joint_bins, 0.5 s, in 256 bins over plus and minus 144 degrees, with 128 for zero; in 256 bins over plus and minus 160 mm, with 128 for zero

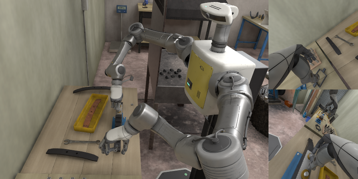R joints 64 75 -93 110 -69 28 131, 473 -203 151, -1 -1 -100, 24 97 -1, 3, tips 17 37 122, 19 63 122, 7 48 70, -11 46 62. L joints 73 72 -95 139 30 -63 92, 541 194 235, 0 0 -100, -98 18 0, 50, tips 13 -17 134, 26 -84 135, 7 -84 135, -11 -44 72. Torso joints 815. Base. Camera 624 850 939, -19 -83 -52, -98 19 5

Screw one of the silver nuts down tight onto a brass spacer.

133 129 122 130 123 123 138 16 128 124 128 127 132 129 128 129 127 128 128 128 128 128 128 128 128 128 128 124 128 128 128 128 128 128 128 128 128 128 128 128 127 128 128 128
